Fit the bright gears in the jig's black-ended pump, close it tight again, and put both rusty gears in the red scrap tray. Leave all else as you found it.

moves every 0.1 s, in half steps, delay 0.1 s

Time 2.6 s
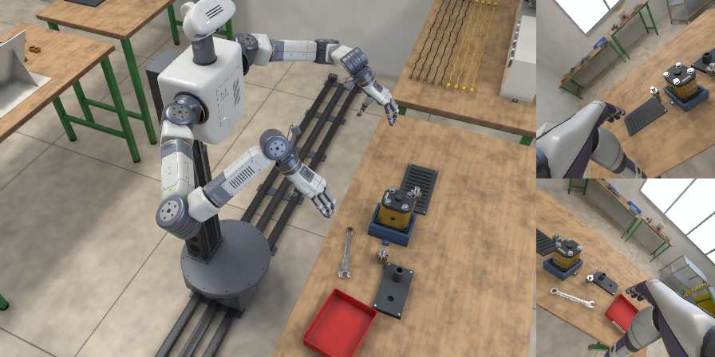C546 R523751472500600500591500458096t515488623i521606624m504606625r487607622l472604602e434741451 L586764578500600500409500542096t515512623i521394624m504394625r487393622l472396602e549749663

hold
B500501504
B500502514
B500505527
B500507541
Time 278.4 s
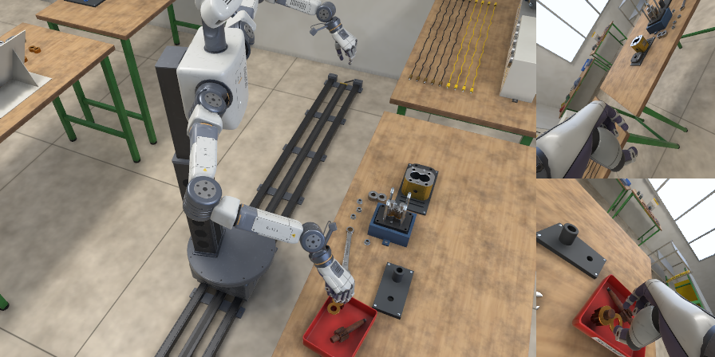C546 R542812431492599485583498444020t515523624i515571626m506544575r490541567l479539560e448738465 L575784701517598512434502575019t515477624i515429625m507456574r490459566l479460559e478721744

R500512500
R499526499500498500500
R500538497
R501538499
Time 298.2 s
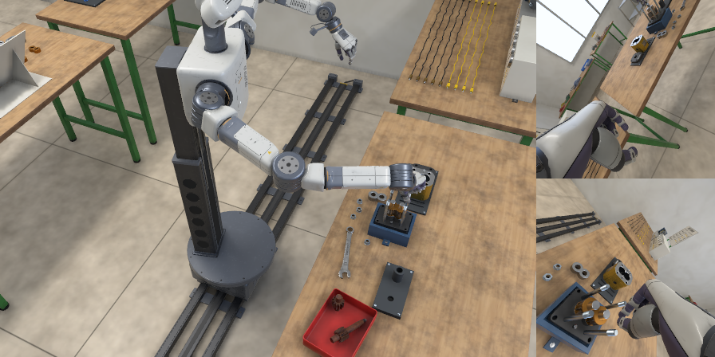C546 R606791508523597492541498591000t514539625i517550625m507544572r490540564l478539558e508744494 L575784701517598512434502575019t515477624i515429625m507456574r490459566l479460559e478721744

Rt501503499i500502500m500500501l501500501
Rr500500501
Rm500500501
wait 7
Rt500501499i500504501
Rt500494500i499511502m500500501
Rt500488499i498518501r500500501l500500501
Rt500488500
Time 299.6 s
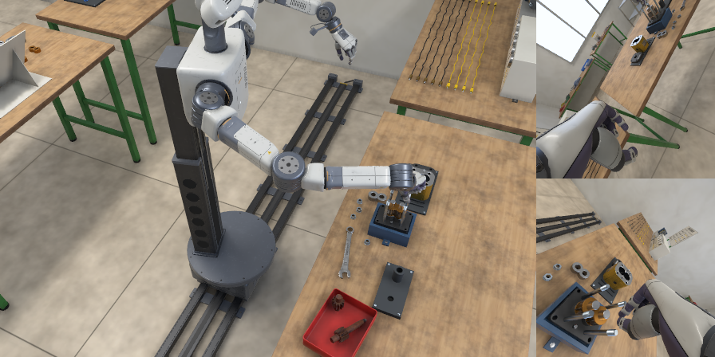C546 R606791508523597492541498591000t514538624i518551625m507544573r490541565l479539559e508744494 L575784701517598512434502575019t515477624i515429625m507456574r490459566l479460559e478721744

hold
hold
Rt501496501i499503500
hold
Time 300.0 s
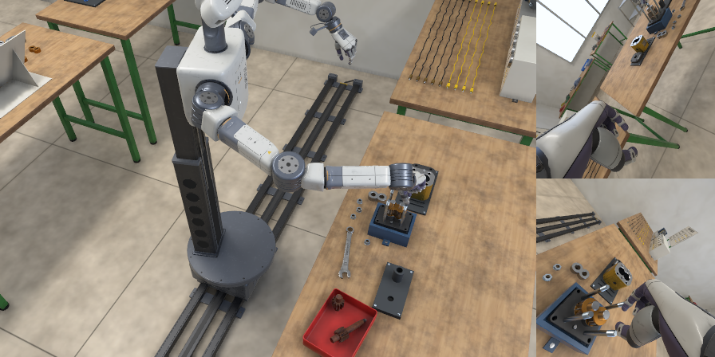C546 R606791508523597492540498591011t515529624i516566626m507544574r490541566l479539560e508744494 L575784701517598512434502575019t515477624i515429625m507456574r490459566l479460559e478721744

R501490499i499502499
R501476499t501496501
R500464500i499501500
R499462501t499500500
R499470501i500500501
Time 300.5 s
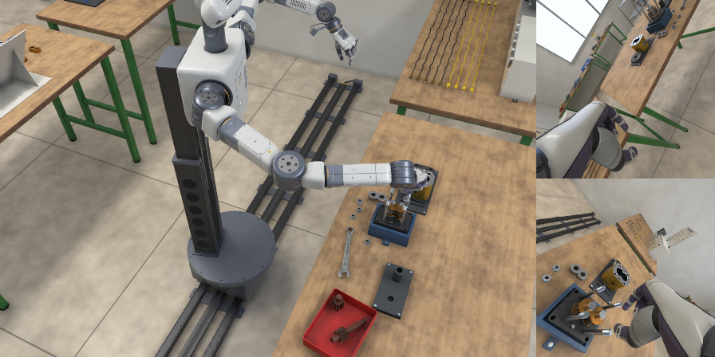C546 R606787508523597492541498591015t516526625i515568625m507544574r490541566l479539560e508742494 L575784701517598512434502575019t515477624i515429625m507456574r490459566l479460559e478721744

Rt499502500
Rt500501500
hold
hold
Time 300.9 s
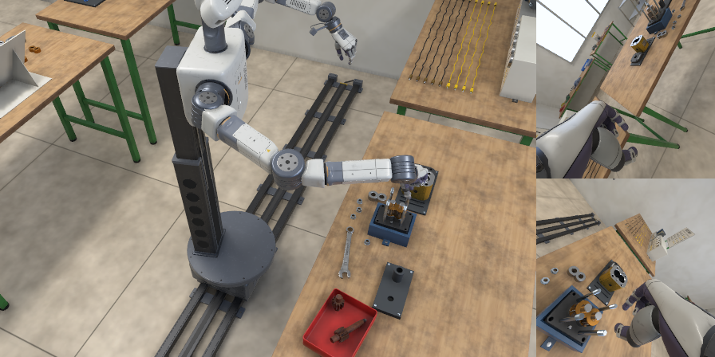C546 R606783508523597492540498591014t515527625i515568626m507544574r490541566l479539560e508740493 L575784701517598512434502575019t515477624i515429625m507456574r490459566l479460559e478721744

R500500500 B500500499
B501501494
B501502486
B501504476
